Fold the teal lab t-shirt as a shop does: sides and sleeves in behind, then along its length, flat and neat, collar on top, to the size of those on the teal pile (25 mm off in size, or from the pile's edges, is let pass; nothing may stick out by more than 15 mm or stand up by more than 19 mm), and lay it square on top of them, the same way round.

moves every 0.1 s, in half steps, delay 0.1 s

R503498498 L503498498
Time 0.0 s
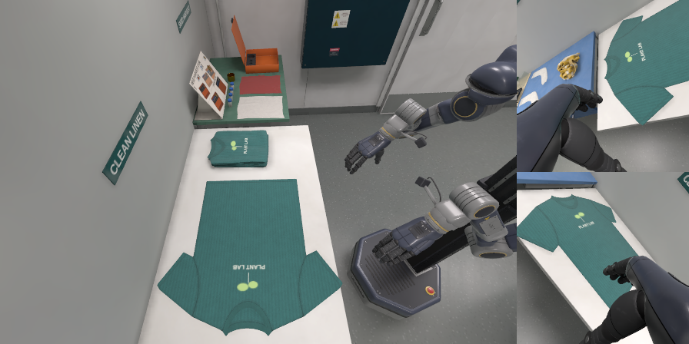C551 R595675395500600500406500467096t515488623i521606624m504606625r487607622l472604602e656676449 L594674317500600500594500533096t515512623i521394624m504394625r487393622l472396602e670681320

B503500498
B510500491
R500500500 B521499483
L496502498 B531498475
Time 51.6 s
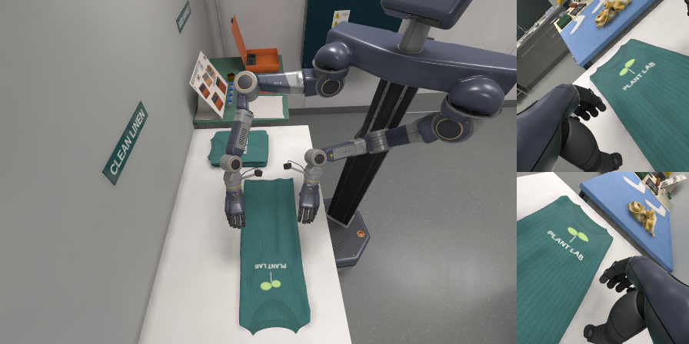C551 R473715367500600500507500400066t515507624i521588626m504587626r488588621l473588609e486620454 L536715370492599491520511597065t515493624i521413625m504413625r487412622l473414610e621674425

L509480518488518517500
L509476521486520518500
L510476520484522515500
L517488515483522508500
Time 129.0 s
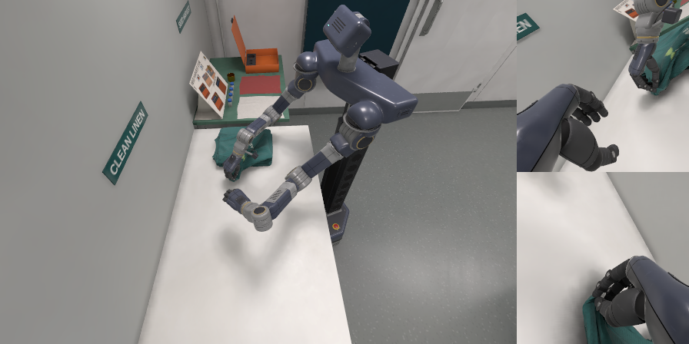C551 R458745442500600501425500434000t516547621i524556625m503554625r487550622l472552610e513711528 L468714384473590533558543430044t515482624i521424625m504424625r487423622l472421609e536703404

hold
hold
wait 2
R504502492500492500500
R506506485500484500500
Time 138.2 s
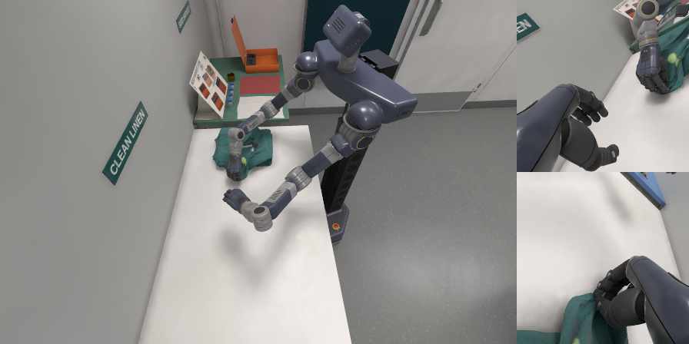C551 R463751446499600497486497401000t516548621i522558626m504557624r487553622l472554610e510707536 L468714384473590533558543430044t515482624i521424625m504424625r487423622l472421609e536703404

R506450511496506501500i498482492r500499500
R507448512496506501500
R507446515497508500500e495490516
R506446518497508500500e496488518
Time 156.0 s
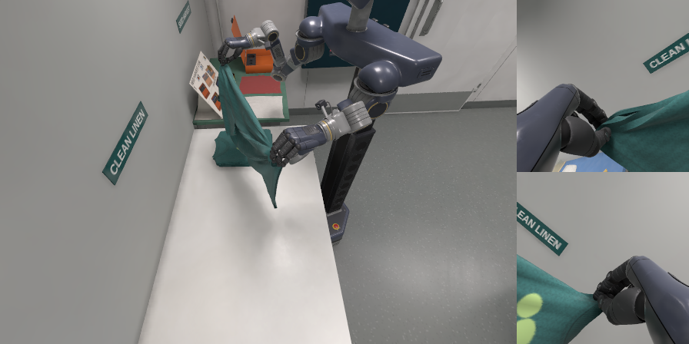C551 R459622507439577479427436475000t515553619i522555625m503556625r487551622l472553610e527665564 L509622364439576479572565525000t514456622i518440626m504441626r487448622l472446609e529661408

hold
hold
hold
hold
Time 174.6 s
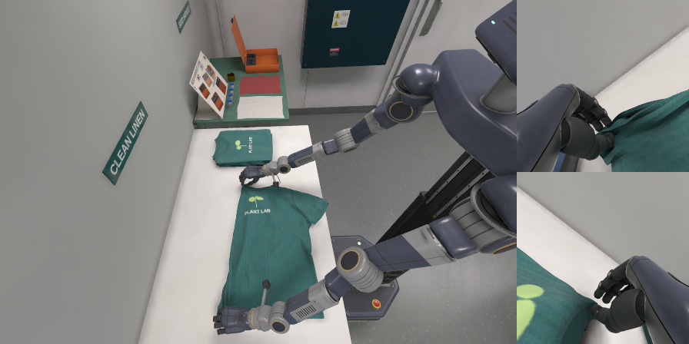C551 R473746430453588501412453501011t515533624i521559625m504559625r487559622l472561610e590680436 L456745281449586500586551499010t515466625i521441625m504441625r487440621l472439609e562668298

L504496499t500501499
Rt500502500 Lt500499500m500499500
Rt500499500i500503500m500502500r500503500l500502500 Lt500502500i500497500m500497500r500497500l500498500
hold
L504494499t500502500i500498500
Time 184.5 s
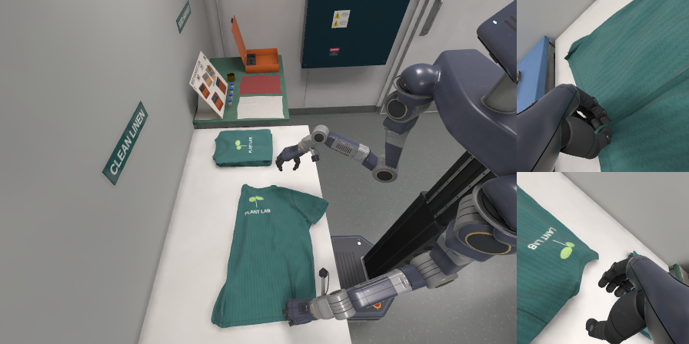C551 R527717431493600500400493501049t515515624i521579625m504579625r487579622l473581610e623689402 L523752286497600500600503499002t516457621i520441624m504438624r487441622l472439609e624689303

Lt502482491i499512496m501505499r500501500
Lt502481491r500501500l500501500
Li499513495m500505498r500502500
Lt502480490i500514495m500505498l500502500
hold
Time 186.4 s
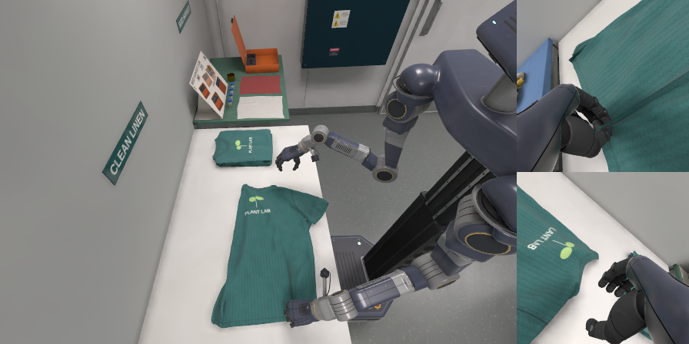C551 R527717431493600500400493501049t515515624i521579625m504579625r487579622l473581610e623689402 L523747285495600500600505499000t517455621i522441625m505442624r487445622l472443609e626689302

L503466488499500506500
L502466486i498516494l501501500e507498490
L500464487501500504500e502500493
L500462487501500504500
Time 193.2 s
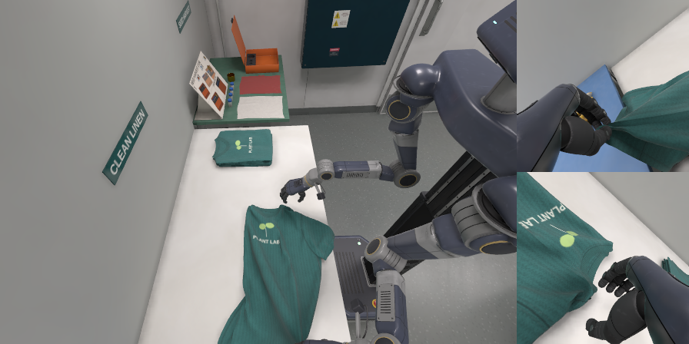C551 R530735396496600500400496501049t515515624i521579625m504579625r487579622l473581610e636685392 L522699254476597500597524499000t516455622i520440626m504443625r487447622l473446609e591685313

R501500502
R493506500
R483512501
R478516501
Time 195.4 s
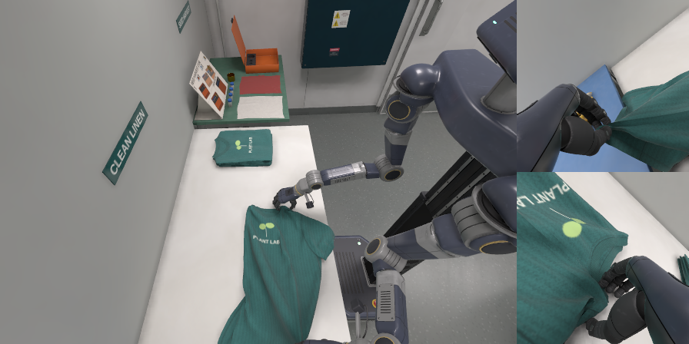C551 R522752396497600500400497501046t515517624i521577625m504578625r487576622l473578609e626689403 L522699254476597500597524499000t516455622i520440626m504443625r487447622l473446609e591685313

Rt502527492i499484497m501490498r500496500l500496500
R501500502i500488498m500491499r500494500l500494500
Rt500505499i500493499m500493499r500493500l500492500
Rt500499501i500495499m500496500r500493500l500493500
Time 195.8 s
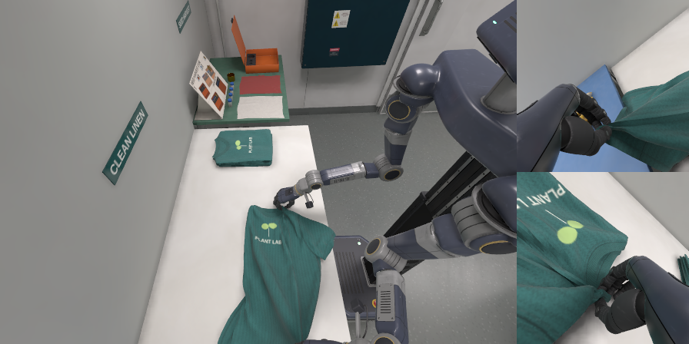C551 R521752396497600500400497501005t517545618i520563623m504567623r487570622l472573609e626689404 L522699254476597500597524499000t516455622i520440626m504443625r487447622l473446609e591685313

Rt500497503i500496500m500498501r500494500l500494500
Rt500496503i500497500r500495500l500496500
Rt500499502i500497500m500499501l500496500
Rt500503499i500496499m500497500r500497500l500497500
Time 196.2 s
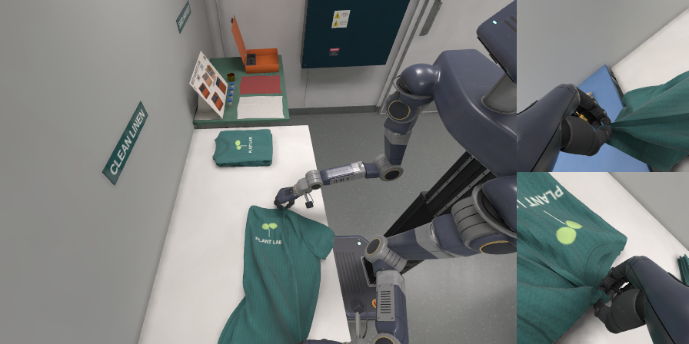C551 R521752396497600500400497501006t516542621i521561624m504563624r487563622l472565609e626689404 L522699254476597500597524499000t516455622i520440626m504443625r487447622l473446609e591685313

Rt500505498i500495499r500497500l500497500
Rt501509497i500493498m500496499
Rt501512496i500492498m500496499l500498500
Rt502517492i499488496m500494498r500499500
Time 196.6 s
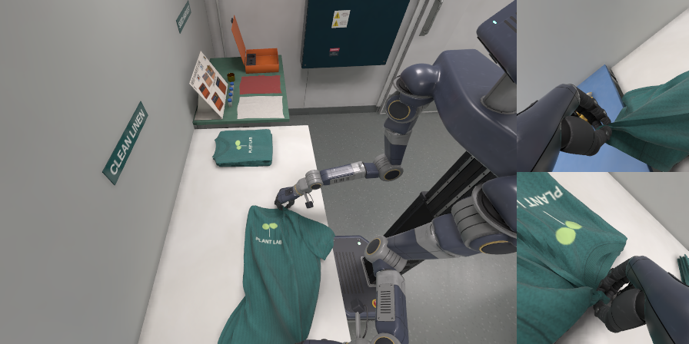C551 R521752396497600500400497501003t516542621i521559624m504560624r487559622l472561609e626689404 L522699254476597500597524499000t516455622i520440626m504443625r487447622l473446609e591685313

Rt502519491i499487496m500494498r500498500l500498500
Rt502519491i499486495m500494498
Rr500498500
Rt502520491i500485495m500494498r500498500l500498500
Rm501493498
Rt502520490
Rt502521490i498484494m501492497r500498500l500498500
hold
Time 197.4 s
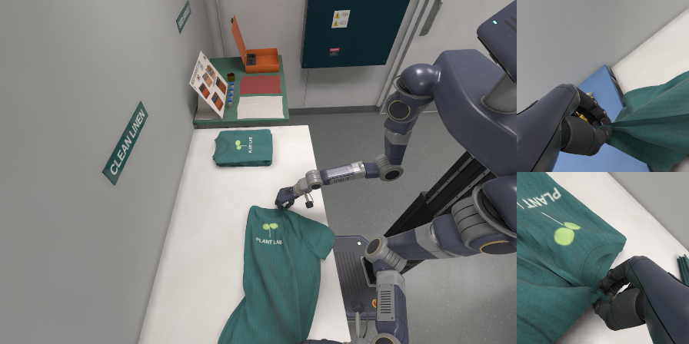C551 R521751396497600500400497501001t517543622i521559625m505558625r487555622l472556609e626689404 L522699254476597500597524499000t516455622i520440626m504443625r487447622l473446609e591685313

Rt502522489
Ri499483494
Ri500483494
hold
Rm500492497r500499500
Rt502523489l501499500
Ri499483493
R501500504 L504500502
R498492514 L510506507500500497500
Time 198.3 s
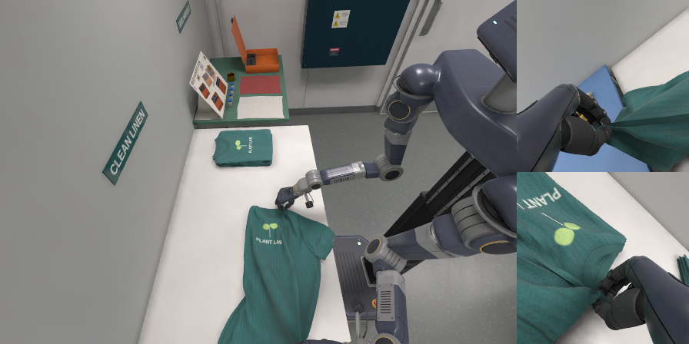C551 R521751396497600500400497501001t517543622i522559625m504558625r487553622l473555609e626689404 L522699254476597500597524499000t516455622i520440626m504443625r487447622l473446609e591685313

R495486524i498482493 L517512512
R495480529501500502500 L521516517500500497500
R494478532 L525516519500500497500
R493476533500500503500t502524488m500492496r500499500 L526518521499500496500
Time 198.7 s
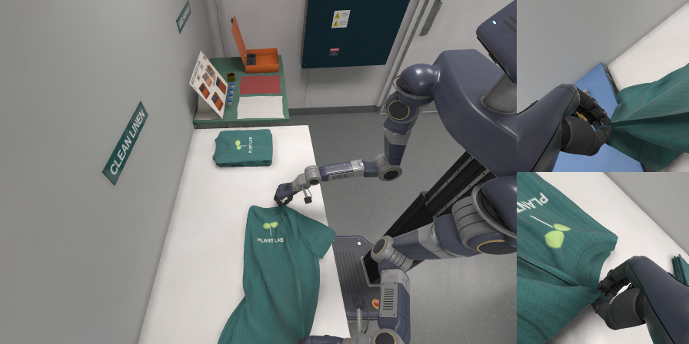C551 R520748401496600500400496501000t517543622i521559626m504558625r487553622l473555609e625689404 L525702257478598501598522499000t516455622i520440626m504443625r487447622l473446609e597687314

R492476536l500499500 L526520521499500496500
R492478539500500503500 L527522522499500496500
R490478540 L528522524501500494500
R490480540 L528522524
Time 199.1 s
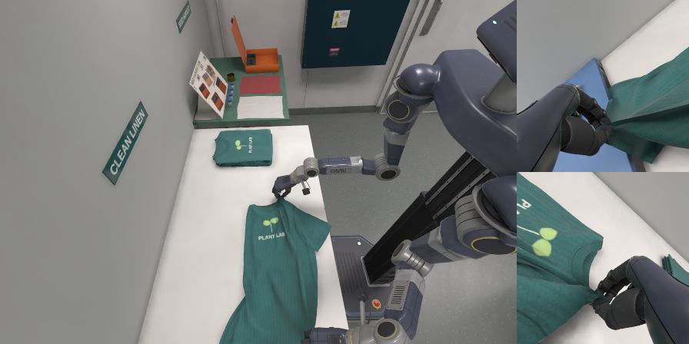C551 R517743410495600500400495501000t517543622i521559626m504557625r487552622l473554609e624689405 L531708262482598500598518499000t516455622i520440626m504443625r487447622l473446609e618690308

R491484542500500503500 L529522525500500497500
R491488542 L531524527501500494500
R491492542 L530524530501500494500
R490498543501500502500 L530524530499500496500
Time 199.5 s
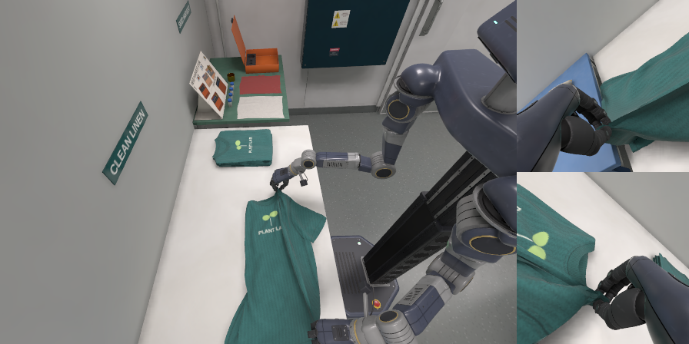C551 R515740418493600500400493501000t517543622i521559626m504557625r487552622l473554609e622689407 L537713267486599500599514499000t516455622i520440626m504443625r487447622l473446609e634687300

R490500543 L531524531499500496500
R491498542 L531524531501500494500
R493498540 L530524533501500494500
R495500539500500503500 L529522531501500494500
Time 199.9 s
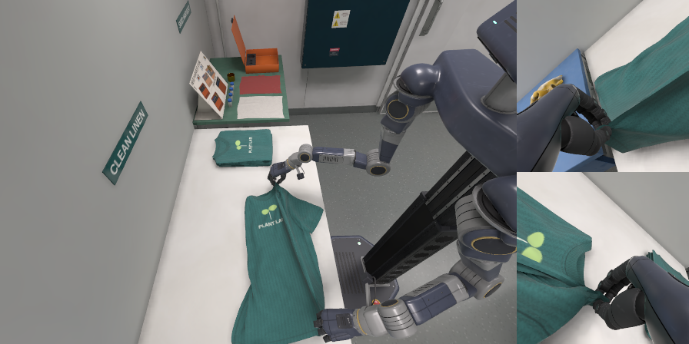C551 R513740427493600500400493501000t517543622i521559626m504557625r487552622l473554609e618690411 L543718274490599500599510499000t516455622i520440626m504443625r487447622l473446609e647682295

R493500538 L529522531501500494500
R492498536 L527520529501500494500
R494498535e489498526 L525520529
R495500534 L525518529499500496500
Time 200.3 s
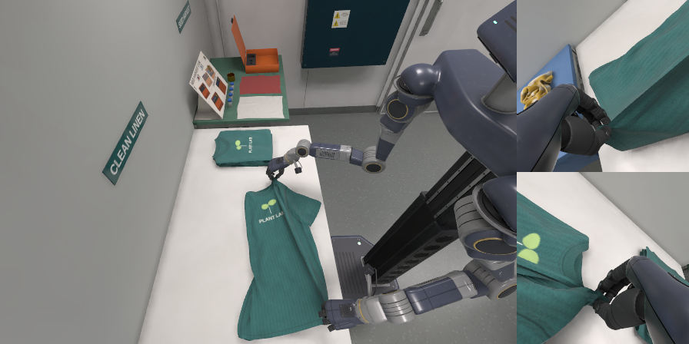C551 R511740436492600500400492501000t517543622i521559626m504557625r487552622l473554609e615689416 L550724282494600500600506499000t516455622i520440626m504443625r487447622l473446609e655677294

R496498531 L525516526499500496500
R495498526 L521516524500500497500
R498498524 L520516523500500497500
R499498521 L517514522499500496500
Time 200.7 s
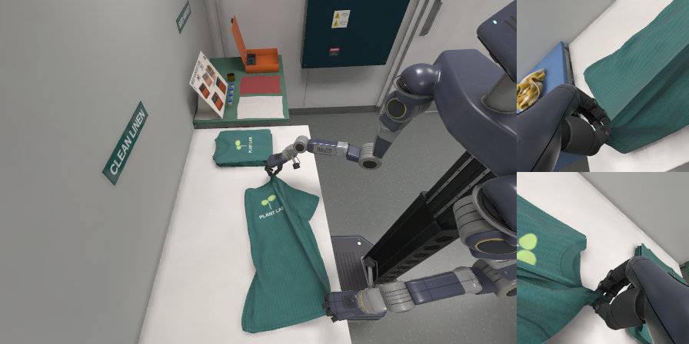C551 R510740442492600500400492501000t517543622i521559626m504557625r487552622l473554609e613689420 L554727287496600500600504499000t516455622i520440626m504443625r487447622l473446609e659675294

R499498516 L515510519
hold
hold
hold
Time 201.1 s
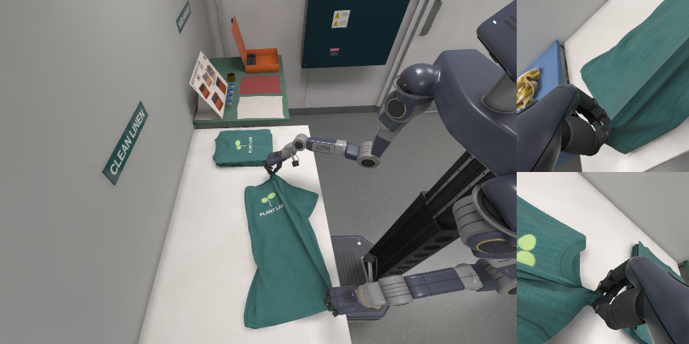C551 R509740444492600500400492501000t517543622i521559626m504557625r487552622l473554609e612689421 L556729290498600500600502499000t516455622i520440626m504443625r487447622l473446609e660674295

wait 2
R500500503 L497510500
R499502506 L493520500
R498504507 L487526500501500502500
R498504507 L483528501
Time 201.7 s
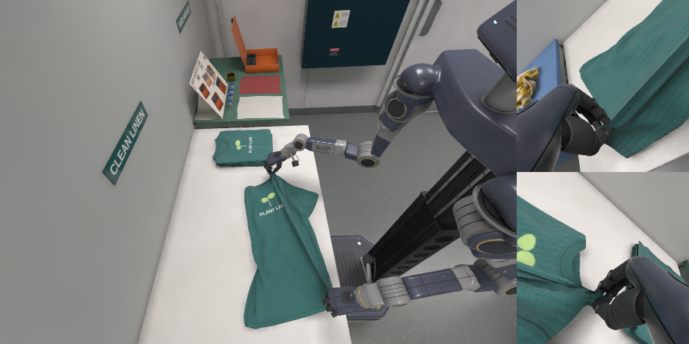C551 R509741445492600500400492501000t517543622i521559626m504557625r487552622l473554609e612689422 L555731290498600500600502499000t516455622i520440626m504443625r487447622l473446609e659675295

R498504507 L480530500
R496504508 L477532500
R496506508 L474530499500500503500
R496508508 L473528501
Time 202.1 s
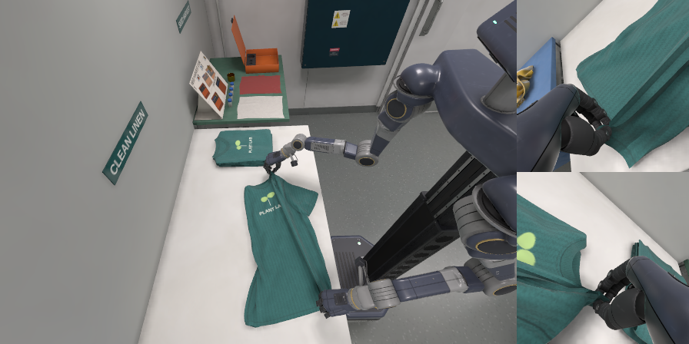C551 R508742446492600500400492501000t517543622i521559626m504557625r487552622l473554609e611688424 L550738290498600501600502499000t516455622i520440626m504443625r487447622l473446609e654678295

R498508507 L473528501500500503500
R498508507 L473526501
R498510507 L473524501
R498508507 L473522501
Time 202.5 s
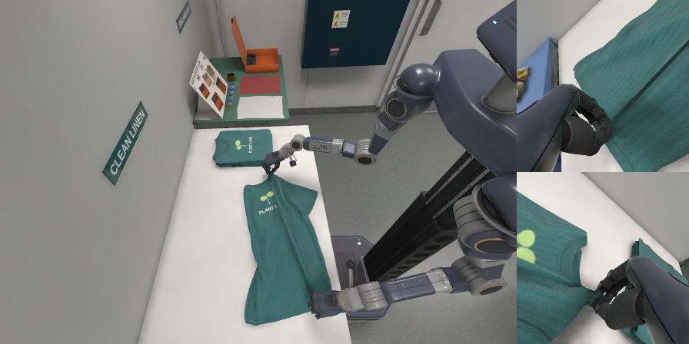C551 R507744448492600500400492501000t517543622i521559626m504557625r487552622l473554609e610688425 L544745291496600500600504499000t516455622i520440626m504443625r487447622l473446609e648682296

R498508504 L477518500500500503500
R498508504t502523489 L482514499
Rt501517493i499486495m501494498r500501500l500502501 L490506500t502485493i500515495m500505498r500499500l500499500
Rt499502499i499495498m501499499r500506500l500506501 L497498500t500500499i501506498m500501500r500495500l500495500
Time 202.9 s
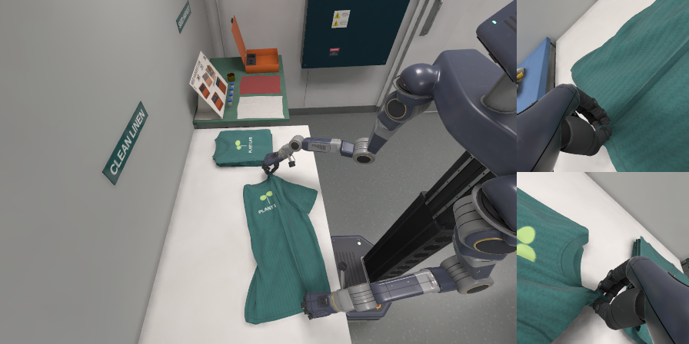C551 R506746449492600500400492501000t517543622i521559626m504557625r487552622l473554609e609687427 L537749291495600500600505499000t516455622i520440626m504443625r487447622l473446609e642685298

R502496499t498492502i500500499m500502500r500507499l500506500 Lt499510502i501501499m500498500r500493500l500494500
Rt498489502i500502500m500503500r500507499l500505499 L503498498t499513503i501498500m500496501r500493500l500492500
R502496499t498488502i500505500m500505500r500507500l500506500 L502496499t499515502i500495500m500494500r500494500l500493500
Rt499492501l500506500 Lt499509501m500496500
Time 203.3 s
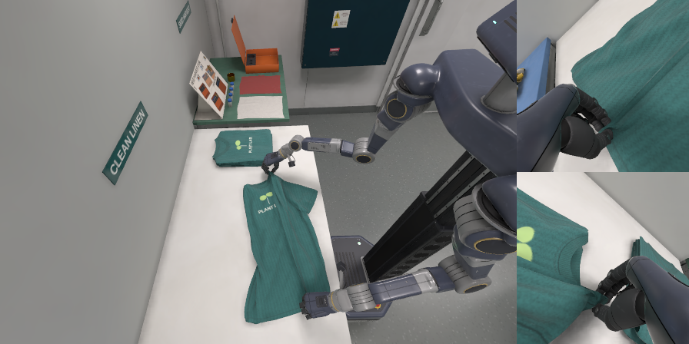C551 R506746449492600500400492501010t515535624i521560625m504560625r487559621l473560609e609687427 L537749291495600500600505499010t515465624i521440625m504440625r487440621l473438609e642685298

Rt500497500i500502500m500502500 Lt500503500i500498500m500498500
Rt501498500i500503500m500503500r500504500l500505500 Lt500502500i500497500m500497500r500497500l500497500
R503498500l500503500 Lt500501500r500497500l500497500
R503496500t500497500i500504500m500504500r500504500l500504500 L502496499t500503500i500496500m500496500r500496500l500496500
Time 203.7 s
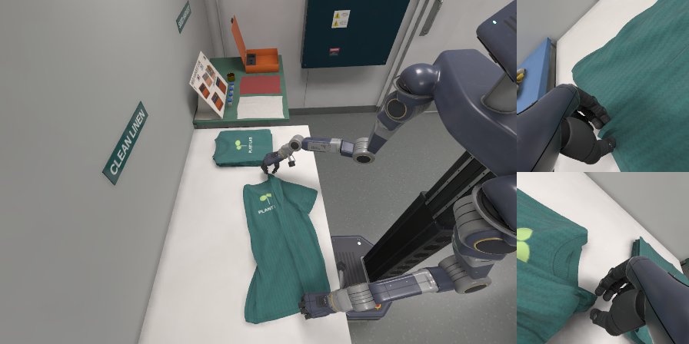C551 R506746449492600500400492501020t515529624i521564625m504564625r487564622l473567609e609687427 L537749291495600500600505499020t515471624i521436625m504436625r487436621l473434609e642685298

R503492500t500496500i500505500m500504500r500504500l500504500 L502494499t500504500i500496500m500496500r500495500l500495500
R504490499 L502492499i500496500m500496500
R504490499t500494500i500506500m500506500r500506500l500506500 L502492499t500506500i500494500m500494500r500494500l500494500
R503490500t500497500i500503500m500503500r500503500l500503500 L502492499t500503500i500497500m500497500r500497500l500497500
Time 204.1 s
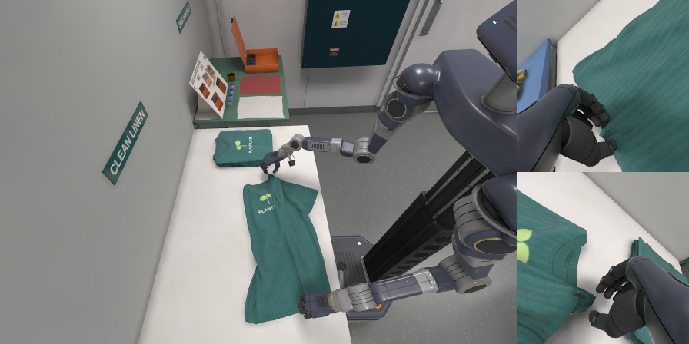C551 R506745449492600500400492501028t515526625i521569625m504568625r487568622l473571609e609688426 L537748291495600500600505499028t515474624i521432625m504432625r487431621l473429609e642685298

R503490500t500493500i500507500m500507500r500507500l500507500 L502492499t500507500i500493500m500493500r500493500l500493500
R504488499t500497500i500503500m500503500r500503500l500503500 L502490499t500504500i500497500m500497500r500497500l500497500
R509482496t500495500i500504500m500505500r500505500l500505500 L502484499t500506500i500495500m500495500r500495500l500495500
R515478493499500498500t500497500i500502500 L502478496
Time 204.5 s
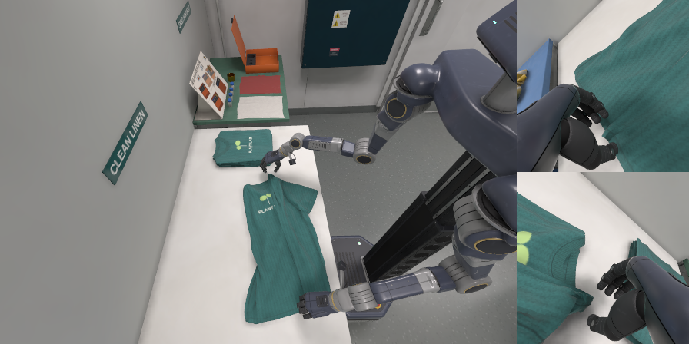C551 R506743449492600500400492501040t515520625i521575625m504574625r487575622l472577609e609688426 L537746291495600500600505499040t515480624i521425625m504425625r487425622l472423609e642684298

R518476491500500497500t500497500i500502500m500503500r500503500l500503500 L502476496t500504500i500496500m500496500r500496500l500496500
R518476491500500497500t500497500i500502500m500502500l500502500 L500474497499500498500i500497500m500497500r500497500l500497500
R518476491500500497500 L498474497t500502500i500497500
R517476492500500497500i500502500m500501500r500501500l500501500 L498474497t501503500i500497500m500497500r500497500l500497500
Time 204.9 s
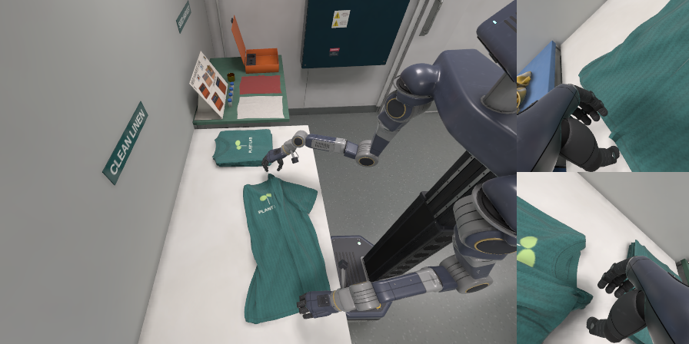C551 R510738447493600500400493501046t515517625i521577625m504578625r487578622l472580609e612689423 L537741290495600500600505499048t514485624i521422625m504421625r487421622l472419609e642684298

R517478492 L500476497502500499500m500498500l500498500
R517476492500500497500t500499500m500501500r500502500l500501500 L500476497t500503500i500498500m500497500r500497500l500497500
R518476491499500496500l500501500 L500476497t500502500l500499500
R518478491 L499476498i500499500m500499500
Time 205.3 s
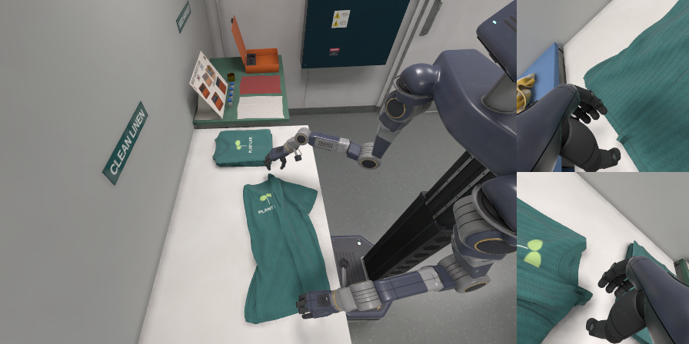C551 R513733446495600500400495501048t515515625i521579625m504579625r487579622l472581609e614689420 L537735289496600500600504499054t515487624i521419625m504419625r487418622l472416609e641685299

R511486494 L499486498
L502494499
hold
hold
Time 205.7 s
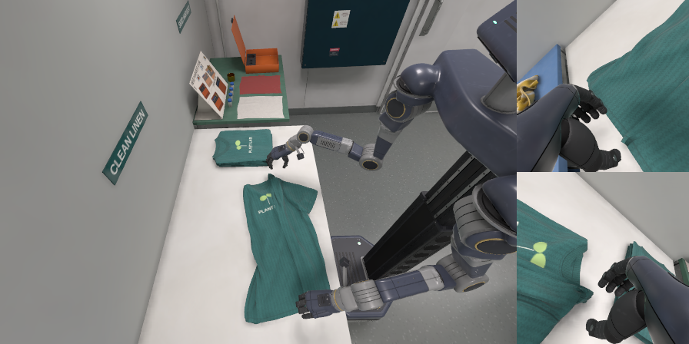C551 R516730445496600500400496501049t515515625i521579625m504579625r487580622l472582609e614689418 L536732289496600500600504499056t515489624i521418625m504418625r487417621l472415609e641685299

R494504502 L514502505t500499500r500501500l500501500e512494489
R485510504i500501500 L526504508r500502500l500502500
R481516505 L534508509t500494500i500503500m500501500
R479518506 L537510509500500500500t500497500m500503500r500503500l500502500
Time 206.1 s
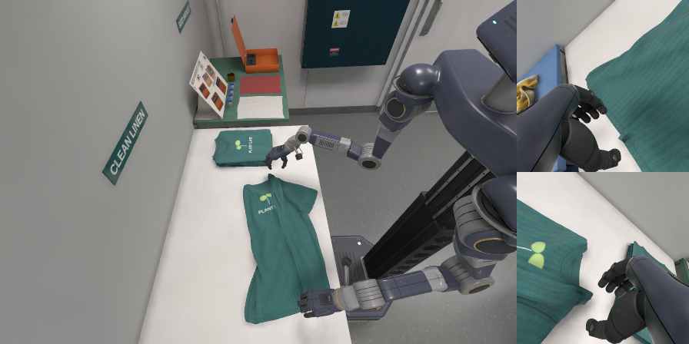C551 R513731445496600500400496501050t515515625i521579625m504579625r487580622l472582609e613689421 L540733290496600500600504499055t515488624i521418625m504418625r487418622l472417609e646683297

R479520506 L538512511t500492500i500504500m500502500
R481522505 L537516512t500499500m500503500r500503500l500502500
R484524505 L533518510t500496500i500502500m500501500
R487526502t500499500m500501500l500501500 L532520509t500492499i500505500m500503500r500502500l500502500
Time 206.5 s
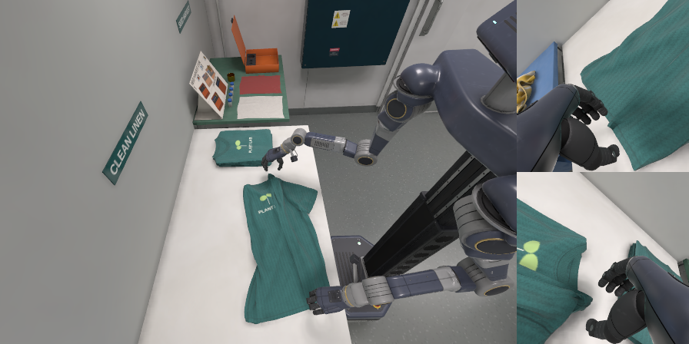C551 R508737447497600500400497501050t515515625i521580625m504579625r487580622l472582609e609688425 L548736293496600500600504499046t515482624i521422625m504420625r487421622l472419609e654678295

R491528502e494496515 L528524507t500499500i500501500m500501500
R496528501 L522526506t500496500i500503500m500502500r500502500l500502500
R498528501500500500500 L519530505t500504500i500499500m500502500
R497530500r500501500 L518532504t500502500i500501500m500503500r500502500l500502500
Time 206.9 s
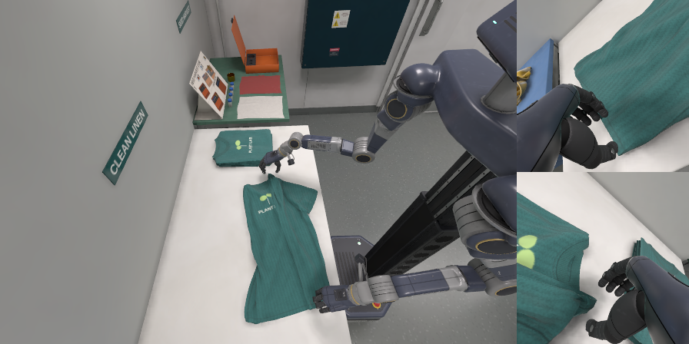C551 R506742447497600500400497501051t515514625i521580625m504580625r487580622l472582609e608687427 L552741294496600500600504499040t515479624i521425625m504422625r487423622l472421609e657676294

R497528500 L515532503499500498500
R499526498 L512532503t500499500i500502500m500503500r500502500l500503500
R502524499502500499500 L508532501t500496500i500502500m500501500
R503520500 L506528501502500499500t500499500i500501500m500501500
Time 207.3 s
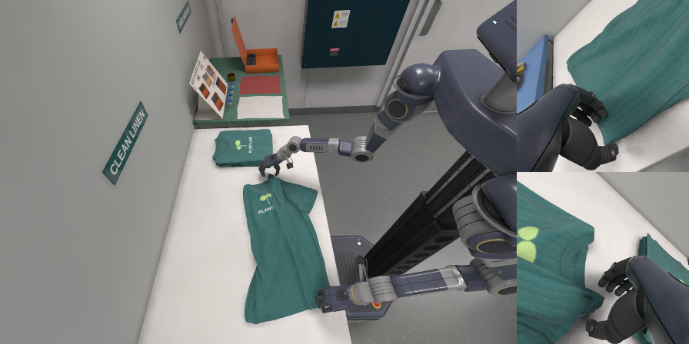C551 R505749447497600500400497501051t515514625i521580625m504580625r487581622l472582609e607687428 L555748295497600500600503499040t515480624i521426625m504425625r487425622l472423609e658676295

R503512500 L503516500r500501500
L504506499
Lt500501500m500500501
hold
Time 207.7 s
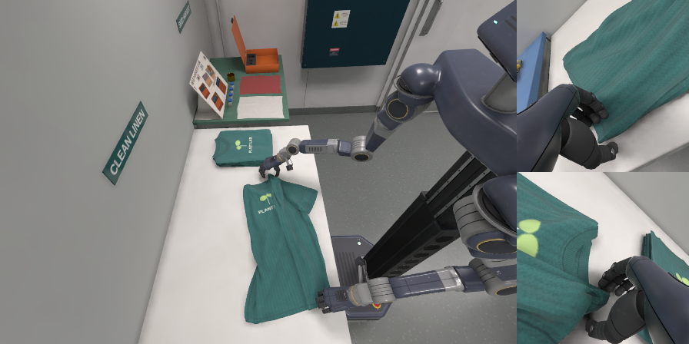C551 R506752447497600500400497501051t515514624i521580625m504580625r487581622l472582609e606687429 L556751295496600500600504499037t515479624i521427625m504427625r487426622l472424609e657676294

Rr500497500l500498500 Lt500499500i500501500m500502501r500502500l500502500
Rt501506500i500497500m500499500 Lt500495499i500502500m500501500r500505500l500505500
R500500497t501513498i500494499m500497499 Lt500499500i500501500m500501500r500502500l500501500
Rt501520497i499490499m500495499 Lt500494499i500503500m500502500r500505500l501504500
Rt500498500i500501500m500499500 Lt500502500i500499500m500499500r500499500l501499500
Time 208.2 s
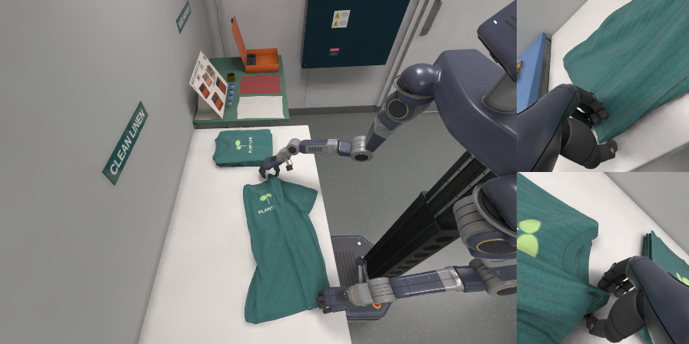C551 R506752447498600500400498501036t516525623i521574625m504577624r487578622l472581609e606687429 L556751295496600500600504499034t515477624i521428625m504428625r487430622l472427609e657676294

Lt500496500i500503500m500501500r500503500l500503500
Rt499491502i500503501m500499501r500498500l500497500 Lt500501501i500502500m500502501r500499500l500499500
Rt500496501 Lt500496500i500503500m500501501r500503500l500503500
L506506498t500501500i500501500m500502500r500499500l500499500
